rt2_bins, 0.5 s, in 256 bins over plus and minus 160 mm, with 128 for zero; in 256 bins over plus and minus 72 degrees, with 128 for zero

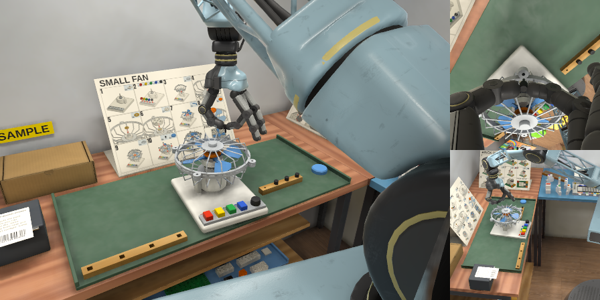R 808 -62 162, -13 3 -99, -64 -76 6, 8, tips 0 -19 158, 30 100 173, 0 12 160, -30 100 174. Camera -49 235 566, 84 -29 -46, -32 -95 1

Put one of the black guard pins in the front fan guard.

0 129 126 120 130 125 128 255 128 128 128 128 128 128 128 128 128 128 128 128
